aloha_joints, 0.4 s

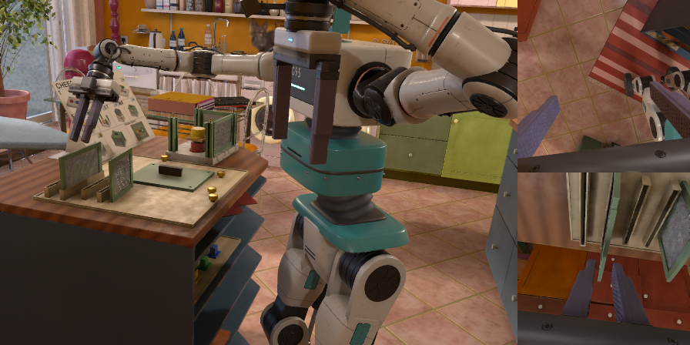R joints 82 54 -73 70 -75 71 138, 624 -308 1016, 33 46 -82, -81 59 0, 23. L joints 151 76 -115 115 -61 115 -137, 310 370 1170, 0 0 -100, 0 -100 0, 128. Torso joints 392. Base. Camera 618 1008 1356, -34 -88 -32, -94 34 5
[2.636, 1.330, -1.999, 2.015, -1.071, 2.012, -2.396, 1.00, 1.423, 0.949, -1.280, 1.223, -1.316, 1.238, 2.413, 0.18, 0.392, 0.000, 0.000, 0.000]

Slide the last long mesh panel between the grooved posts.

[2.636, 1.330, -1.999, 2.015, -1.071, 2.011, -2.395, 1.00, 1.413, 0.955, -1.278, 1.228, -1.312, 1.227, 2.405, 0.18, 0.392, 0.000, 0.000, 0.000]
